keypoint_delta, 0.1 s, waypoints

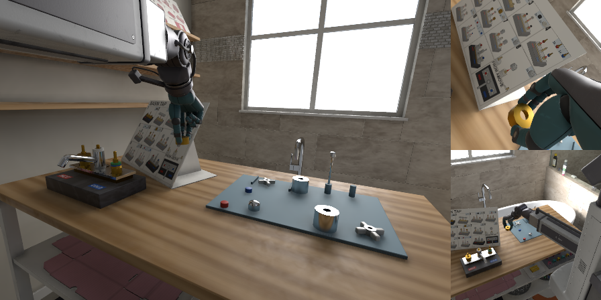R -115 101 589, 1 100 0, 13 0 99, 31, tips 15 24 122, 24 69 123, 6 70 123, -7 29 64, -17 31 56. Base. Camera 273, 1 22 98, 100 -3 0

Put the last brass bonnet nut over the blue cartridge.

R448502504505500514493501486t501516496i498493499m500490497r500500498l501500502 B500500500
